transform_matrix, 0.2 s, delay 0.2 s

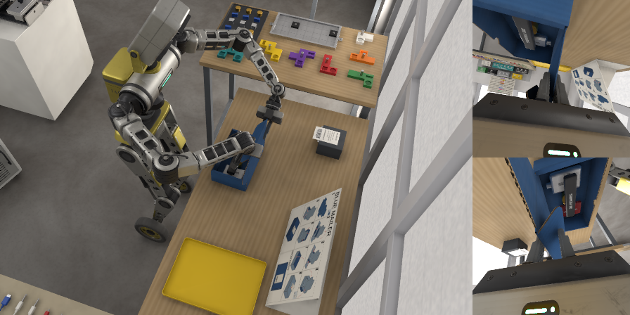R 497 -69 214, 0 46 -89, -100 1 1, 27. L 505 77 150, -2 -85 -52, 100 -2 0, 8. Base. Camera 758 -1014 1579, -18 54 -82, 93 36 3
right matrix: -0.010 -1.000 -0.003 0.497 -0.890 0.008 0.455 -0.069 -0.455 0.007 -0.890 0.214; gripper: 0.027
left matrix: 0.010 1.000 -0.019 0.505 0.524 -0.021 -0.851 0.077 -0.851 -0.001 -0.525 0.150; gripper: 0.008
base: 0.000 0.000 0.000

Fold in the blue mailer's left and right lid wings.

right matrix: -0.009 -1.000 0.001 0.520 -0.841 0.007 0.541 -0.118 -0.541 0.004 -0.841 0.257; gripper: 0.036
left matrix: 0.005 1.000 -0.011 0.505 0.529 -0.012 -0.849 0.076 -0.849 -0.002 -0.529 0.150; gripper: 0.000
